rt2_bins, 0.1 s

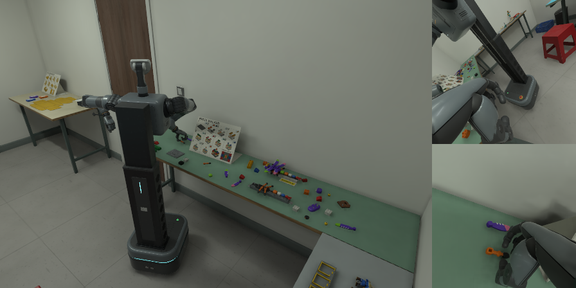R 561 -68 800, 0 0 -100, 50 -87 0, 12, tips 17 27 107, 26 66 109, 6 44 75, -13 40 67. L 396 522 923, -2 -2 -100, 59 81 -2, 13, tips 17 -26 108, 26 -67 109, 6 -44 74, -13 -40 67. Base. Camera -1495 -762 1889, 87 16 -46, 18 -98 0

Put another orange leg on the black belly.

0 128 125 126 128 128 127 223 128 128 128 128 128 128 128 128 128 128 128 128 128 128 128 128 128 128 218 128 128 128 128 128 128 128 128 128 128 128 128 128 128 128
